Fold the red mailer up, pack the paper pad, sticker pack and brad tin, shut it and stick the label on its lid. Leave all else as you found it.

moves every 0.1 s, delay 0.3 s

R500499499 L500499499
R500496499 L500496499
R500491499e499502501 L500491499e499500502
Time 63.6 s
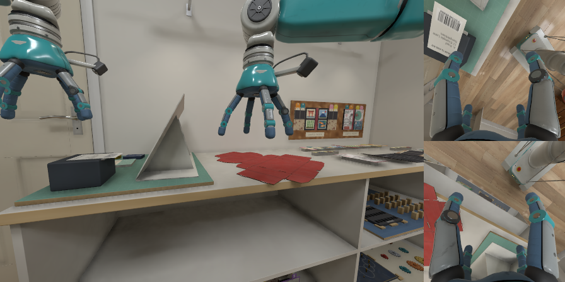C506 R523499326500600500400500496126t500427623i572500623m500572623r428500623e590456298 L422490317500600500600500504126t500573623i573500623m500427623r427500623e374448264 E499506

R500483499e498499502 L500483499e499497503
R500478499e498493501 L500478499e500492503
R500474498e497489500 L501473498e501489503
R500474499e497487500 L500474498e501487502
R500476499e498487499 L500477499e501486501
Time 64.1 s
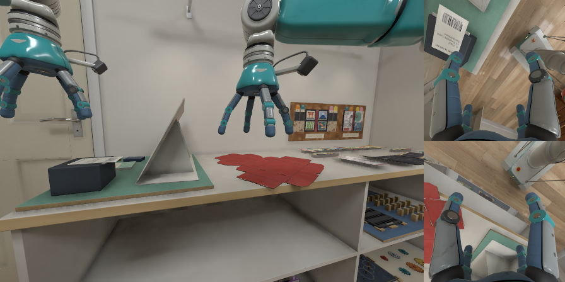C506 R523498326500600500400500496126t500427623i572500623m500572623r428500623e589460298 L422489317500600500600500504126t500573623i573500623m500427623r427500623e374451265 E499506

R500480499e498488499 L500480499e501487501
R500482499e498488499 L500482499e500488501
R500481499e499486499 L500481499e500486501
R500478499e499484499 L500478499e501483501
R500478499e498485499 L501478499e501484501
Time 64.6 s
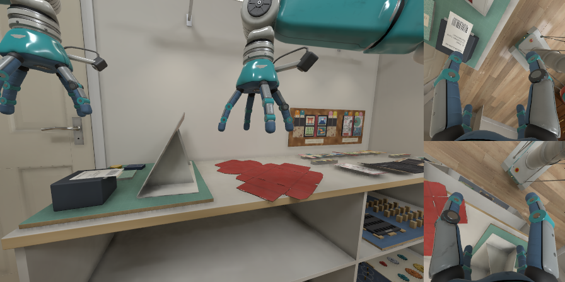C506 R523497326500600500400500496126t500427623i572500623m500572623r428500623e587464298 L422488317500600500600500504126t500573623i573500623m500427623r427500623e375455266 E499506

R500480499e498487500 L500480499e501486501
R500482499e498488500 L500481500e500487501
R500480499e498487500 L500480500e501486502
R500480499e498487500 L501481499e500486501
R501486499e498491500 L500486499e500489501
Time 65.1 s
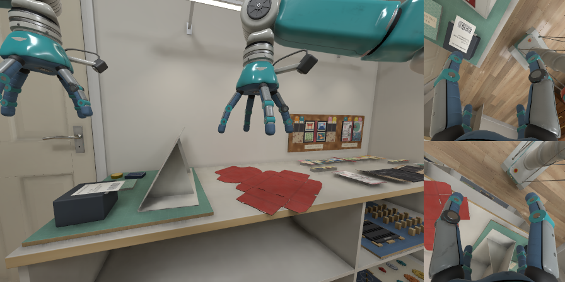C506 R523498326500600500400500496126t500427623i572500623m500572623r428500623e586467298 L422488317500600500600500504126t500573623i573500623m500427623r427500623e375458267 E499506

R500493499e499499500 L500493499e500498502
Le500501501
hold
hold
hold
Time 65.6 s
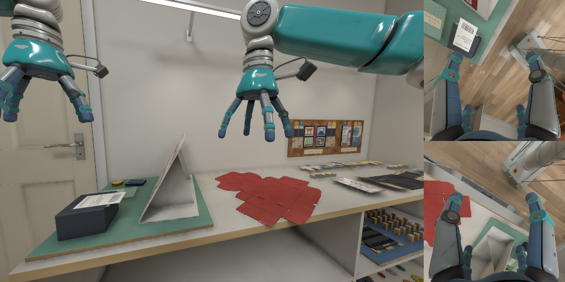C506 R523500326500600500400500496126t500427623i572500623m500572623r428500623e585471298 L422491318500600500600500504126t500573623i573500623m500427623r427500623e375462268 E499506

hold
B500500497
B500500489
B500500479
R501498499 B500499468
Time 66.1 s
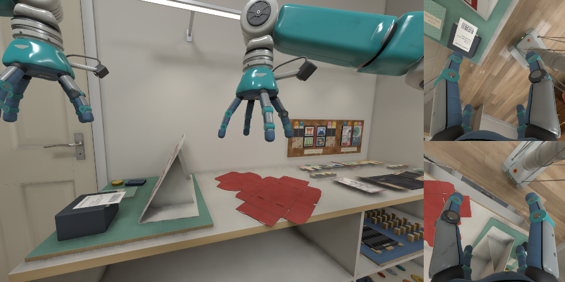C506 R523500326500600500400500496126t500427623i572500623m500572623r428500623e585471298 L422491318500600500600500504126t500573623i573500623m500427623r427500623e375461268 E499506

L501498499 B500498461
R501499499 B500497453
B500496446
R501499500 L501499501 B500494439
B500492434
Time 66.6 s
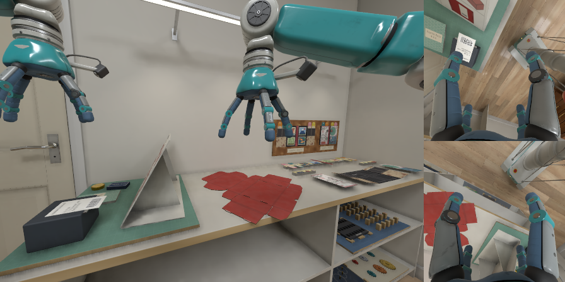C506 R523500327500600500400500496126t500427623i572500623m500572623r428500623e584471300 L422491318500600500600500504126t500573623i573500623m500427623r427500623e375461266 E499506

B500490431
B501487426
R501499500 B502484422
L502499501 B502482420
B502479423
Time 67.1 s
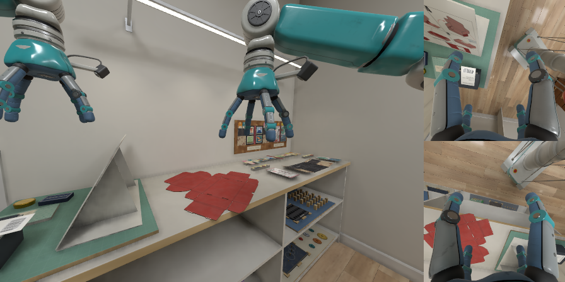C506 R523500326500600500400500496126t500427623i572500623m500572623r428500623e584471301 L422491318500600500600500504126t500573623i573500623m500427623r427500623e374461265 E499506

B503476425
B503473430
B502470437
L499499499 B501468440
B501465441
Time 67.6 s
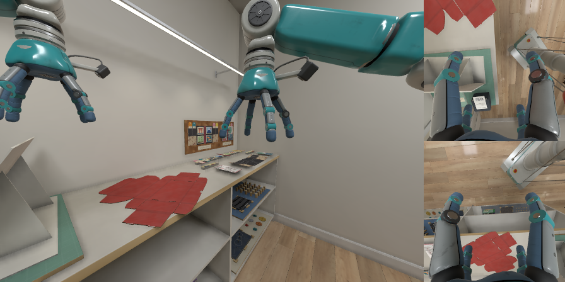C506 R524500326500600500400500496126t500427623i572500623m500572623r428500623e583472301 L422491318500600500600500504126t500573623i573500623m500427623r427500623e374461265 E499506

B501463446
B501460455
B500458465
B500456476
L499498498 B499454482
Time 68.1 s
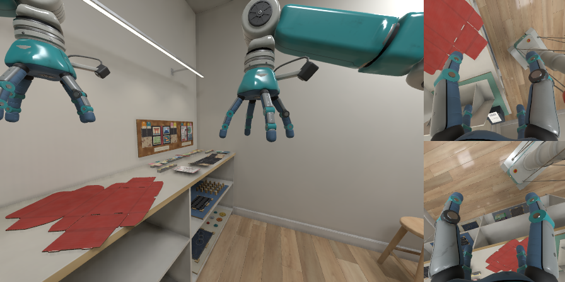C506 R524500326500600500400500496126t500427623i572500623m500572623r428500623e584471300 L422491318500600500600500504126t500573623i573500623m500427623r427500623e374461265 E499506

B498453487
L499498498 B498451494
hold
R500498499 B501451501
B507450505
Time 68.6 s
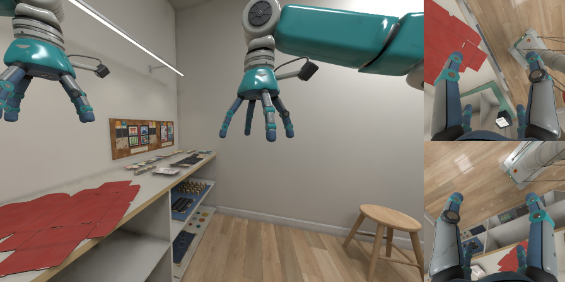C506 R524500326500600500400500496126t500427623i572500623m500572623r428500623e586471298 L422491318500600500600500504126t500573623i573500623m500427623r427500623e375461268 E499506

B515450514
B522450520
L499499499 B530451522
B536452523
R500499501 B543453524
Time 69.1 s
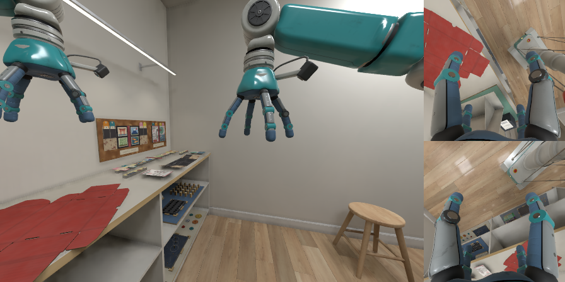C506 R523500326500600500400500496126t500427623i572500623m500572623r428500623e586471297 L422491318500600500600500504126t500573623i573500623m500427623r427500623e375461267 E499506

B549454524
B554455524
B558456525
B562457525
B566459526
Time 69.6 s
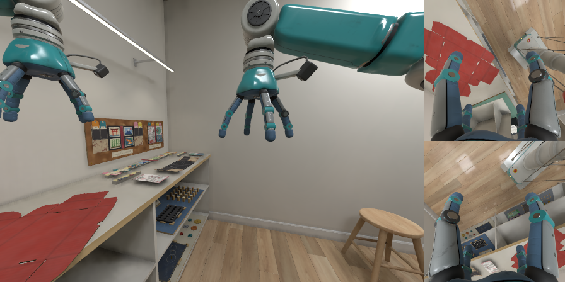C506 R523500327500600500400500496126t500427623i572500623m500572623r428500623e586471295 L422491318500600500600500504126t500573623i573500623m500427623r427500623e376461265 E499506

B568460526
B570461527
R500499499 B569463528
L499498498 B570464528
B569466528
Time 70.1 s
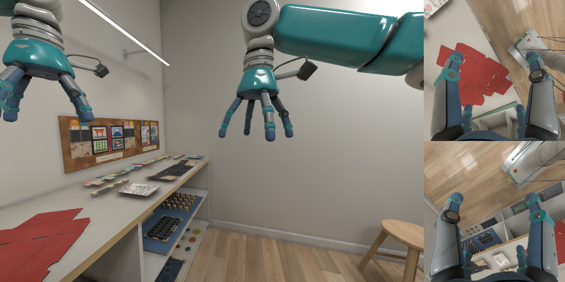C506 R523500327500600500400500496126t500427623i572500623m500572623r428500623e586471294 L422491318500600500600500504126t500573623i573500623m500427623r427500623e376461264 E499506

B566467529
B562469529
B559470528
B554471528
B549472528
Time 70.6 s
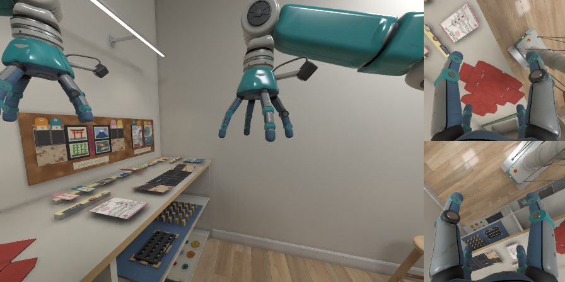C506 R523500326500600500400500496126t500427623i572500623m500572623r428500623e586471294 L422491317500600499600500504126t500573623i573500623m500427623r427500623e375461264 E499506

B543473528
B536474528
B529474528
B522475528
R499498498 B514475527
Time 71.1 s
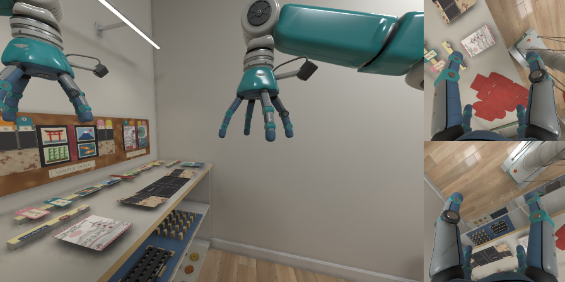C506 R523500326500600500400500496126t500427623i572500623m500572623r428500623e586471296 L422491317500600500600500504126t500573623i573500623m500427623r427500623e375461266 E499506

B506475527
B500475529
B497476523
B496478516
B496479521
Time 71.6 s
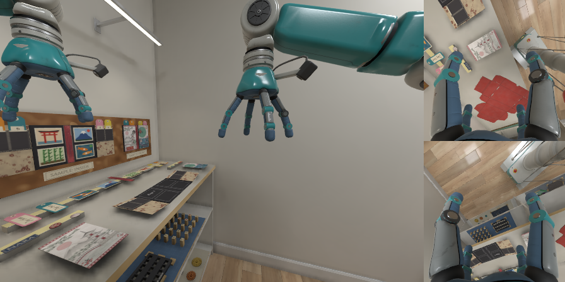C506 R523500326500600500400500496126t500427623i572500623m500572623r428500623e586471296 L422491317500600499600500504126t500573623i573500623m500427623r427500623e376461269 E499506

B496479529
B496481534
B496482540
L500499500 B496484547
B497485554
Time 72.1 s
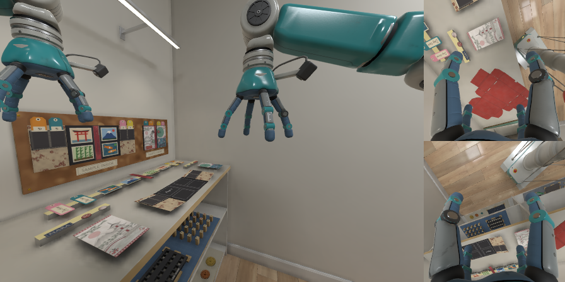C506 R523500326500600500400500496126t500427623i572500623m500572623r428500623e586471297 L422491317500600500600500504126t500573623i573500623m500427623r427500623e376461270 E499506

R499499500 B497487559
L500499499 B497489566
R499499499 B497492569
B498495572
L499499500 B499497577
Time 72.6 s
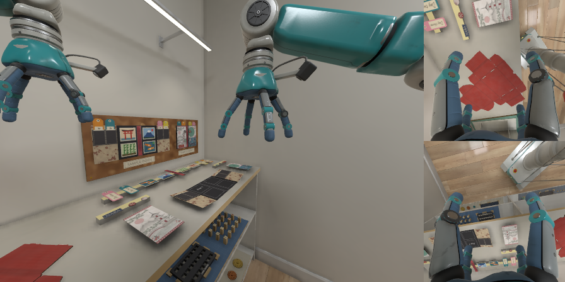C506 R523500327500600500400500496126t500427623i572500623m500572623r428500623e587471296 L421491317500600500600500504126t500573623i573500623m500427623r427500623e376461272 E499506

B499500581
R499499500 B499502583
B500506581
B501509583
B502511585
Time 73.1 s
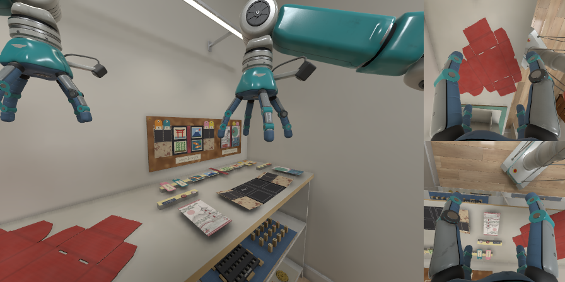C506 R523500326500600500400500496126t500427623i572500623m500572623r428500623e587471296 L421491317500600500600500504126t500573623i573500623m500427623r427500623e376461272 E499506

L499499500 B502514581
B502517575
B501521567
B499523562
B498526561
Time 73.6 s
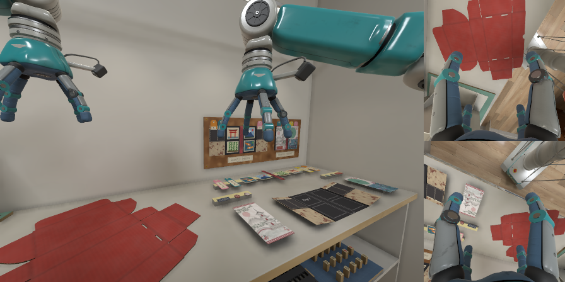C506 R522500327500600500400500496126t500427623i572500623m500572623r428500623e587471296 L421491317500600500600500504126t500573623i573500623m500427623r427500623e377461272 E499506

B498529562
B498531558
B497534548
B497536539
L502498500 B496538538
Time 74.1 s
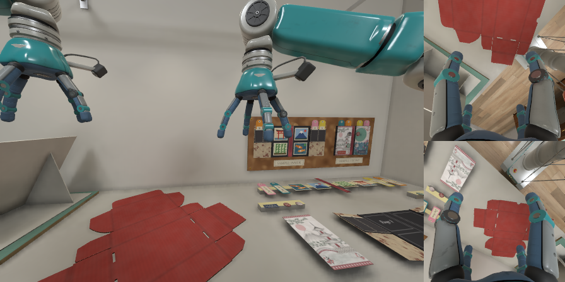C506 R522500327500600500400500496126t500427623i572500623m500572623r428500623e587471296 L421491317500600500600500504126t500573623i573500623m500427623r427500623e376461271 E499506

B497540534
B497541534
B498543527
B498544519
B499544517
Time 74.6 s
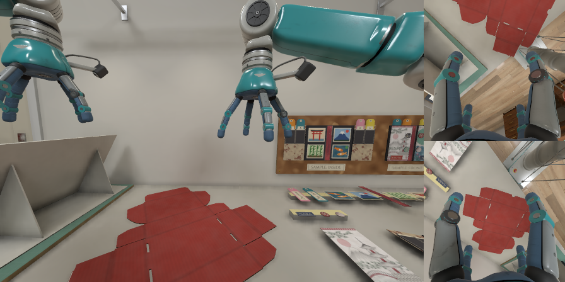C506 R522500327500600500400500496126t500427623i572500623m500572623r428500623e586471297 L421491318500600500600500504126t500573623i573500623m500427623r427500623e376461270 E499506

hold
hold
hold
hold
R501498498
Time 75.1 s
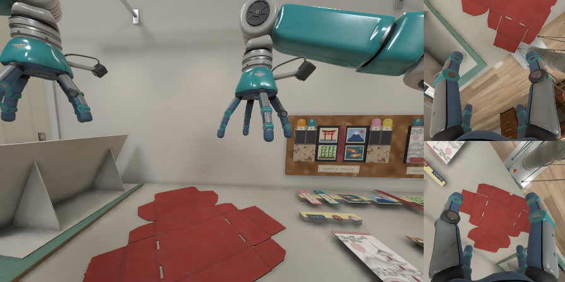C506 R522500326500600500400500496126t500427623i572500623m500572623r428500623e585471298 L421491317500600500600500504126t500573623i573500623m500427623r427500623e375461268 E499506

hold
hold
hold
hold
hold
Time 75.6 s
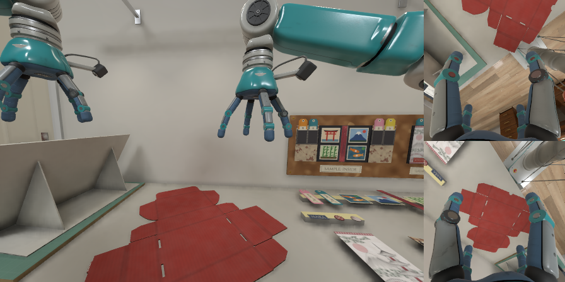C506 R523500326500600500400500496126t500427623i572500623m500572623r428500623e585471298 L421491317500600500600500504126t500573623i573500623m500427623r427500623e375461268 E499506

B500500500 E500508
E501532
E502565
R505498499500501500500 L505499502500501500500 E504594
R507501502 L507500506 E504609
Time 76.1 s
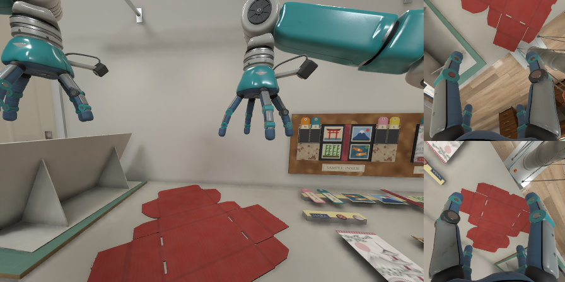C507 R523500326500600500400500496126t500427623i572500623m500572623r428500623e586471297 L421491318500600499600500504126t500573623i573500623m500427623r427500623e376461270 E499507

R502498498 L502498500500501500500 E504605
R496496496 L496497494501500500500 E503582
R496498499 L495498495
R498500502500499500500 L498499499500499500500
hold
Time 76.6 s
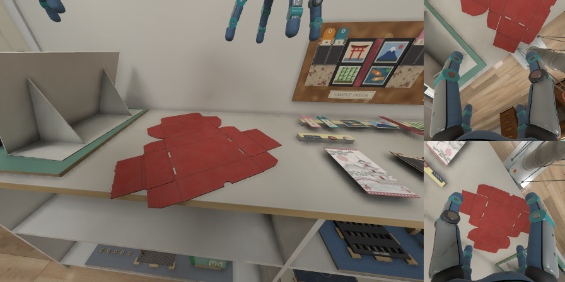C535 R526489328500600500400500499126t500427623i572500623m500572623r428500623e588460299 L424480323500600500600500500126t500573623i573500623m500427623r427500623e377450275 E500535

L499499498
hold
hold
hold
hold
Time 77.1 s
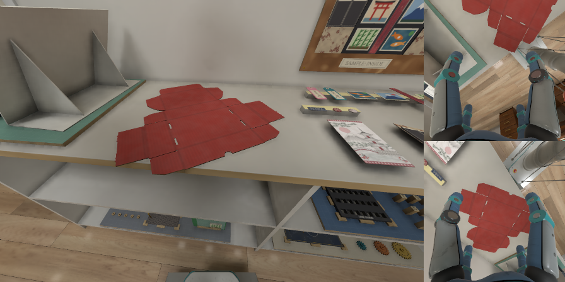C542 R526487330500600500400500499126t500427623i572500623m500572623r428500623e587458300 L424478325500600500600500501126t500573623i573500623m500427623r427500623e376448277 E500542

L502499499500500499500
L505501498500500497500
L509503498500500495500
L513504498499500493500e499501499
L518505497499500491500e499500499
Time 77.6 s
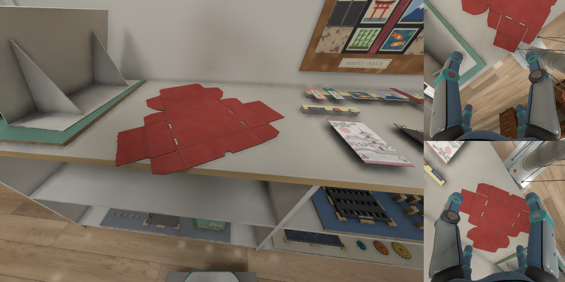C542 R526487330500600500400500499126t500427623i572500623m500572623r428500623e587458300 L424478325501600500600499501126t500573623i573500623m500427623r427500623e376448277 E500542

L522506496499499488500e498501498
L525507495498499485500e497504498
L528506495498498483500e497505498
L532504494497497481500e497505498
L534503492495495480500e497506498
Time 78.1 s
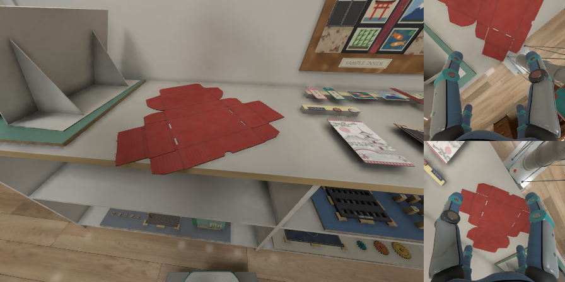C542 R526486330500600500400500499126t500427623i572500623m500572623r428500623e587458300 L434481324518598498598482501126t500573623i573500623m500427623r427500623e376449276 E500542

L536501492494494478500e497507498
L537498492493492476500e496508497
L537494494492490475500e495508496
L535490496490487474500e495508496
L533488498488485473500e496506496
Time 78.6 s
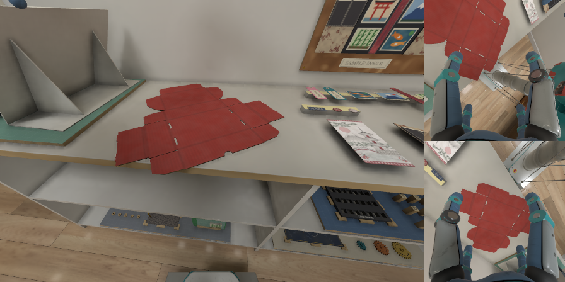C542 R526487330500600500400500499126t500427623i572500623m500572623r428500623e587458300 L453483320553585494585448512126t500573623i573500623m500427623r427500623e374452275 E500542

L529485502486483473500e495507495
L524484507484480474500e495508495
L518485513483478475500e496508496
L512488518482476476500e495509495
L505491522480474477500e495508494
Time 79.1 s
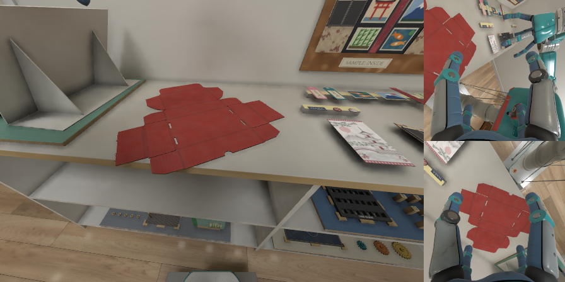C542 R526486330500600500400500499126t500427623i572500623m500572623r428500623e587458300 L472477320587549499544422545126t500573623i573500623m500427623r427500623e372455273 E500542

L499495526478472478500e496509495
L495498529477471480500e497507498
L493502529476472482500
L492505528475472483500
L491510526475472484500e505501507
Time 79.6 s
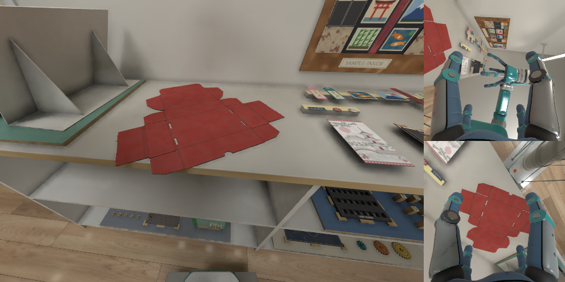C542 R526487330500600500400500499126t500427623i572500623m500572623r428500623e587458300 L475472333594515532483440578126t500573623i573500623m500427623r427500623e370460271 E500542

L489515523475472486500e506502508
L486521519475473489500e506502508
L484523514476474491500e506500508
L483528508477474493500e508500509
L481530503478475495500e507499508
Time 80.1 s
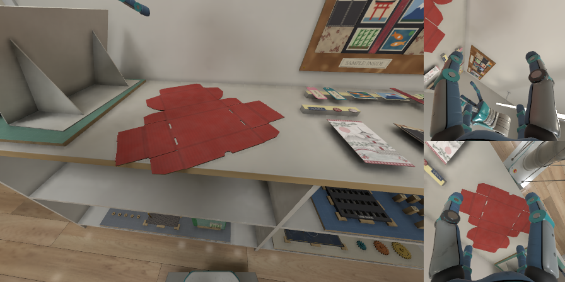C542 R526487330500600500400500499126t500427623i572500623m500572623r428500623e587458300 L470478348570514570431491572126t500573623i573500623m500427623r427500623e371461273 E500542

L480530498480477497500e506498507
L480530493481478499500
L480528490483479501500
L480525487484481502500
L481522485486483502500e505497505
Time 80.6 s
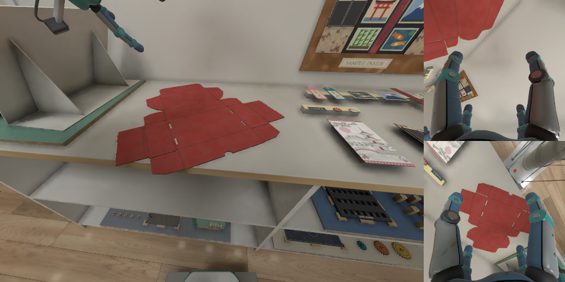C542 R526486330500600500400500499126t500427623i572500623m500572623r428500623e587458300 L459495351537541584407521531126t500573623i573500623m500427623r427500623e375460277 E500542

L482519485488484503500
L484516485490486504500
L486513486491488504500
L488509487493491504500
L491506489495493503500
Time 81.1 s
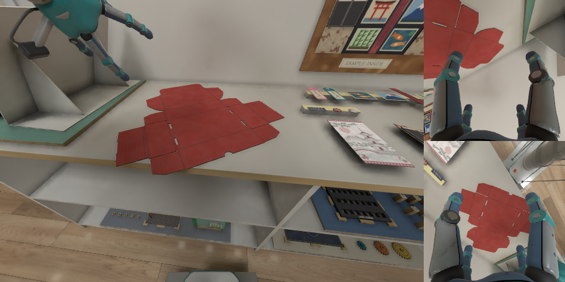C542 R526487330500600500400500499126t500427623i572500623m500572623r428500623e587458300 L448509344508563577403521493126t500573623i573500623m500427623r427500623e377460279 E500542

L493504492496495502500
L496502495497497502500
hold
hold
hold
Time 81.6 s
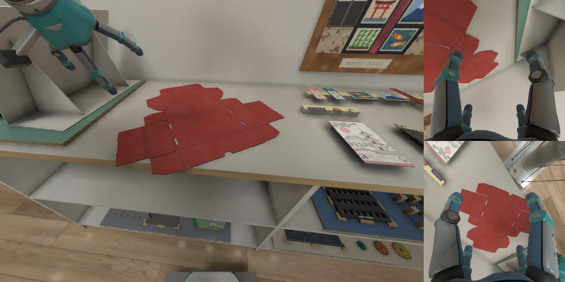C542 R526487330500600500400500499126t500427623i572500623m500572623r428500623e587458300 L443514339494571570404514477126t500573623i573500623m500427623r427500623e378461281 E500542

hold
L500498499
L500497498
hold
hold
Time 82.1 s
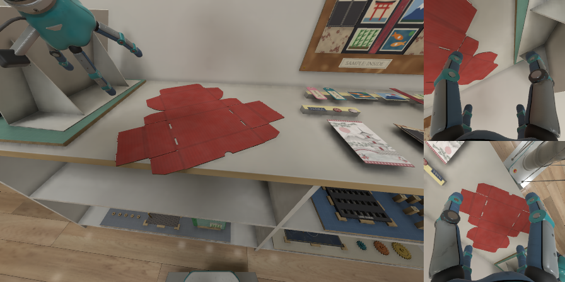C542 R526487330500600500400500499126t500427623i572500623m500572623r428500623e587458300 L442514339493572569404513476126t500573623i573500623m500427623r427500623e379460281 E500542

hold
Lt500501500i501500500m500499500r499500500
Lt500508497i508500497m500492497r492500497
Lt500519489i519500489m500481489r481500489
Lt500526481i526500481m500474481r474500481
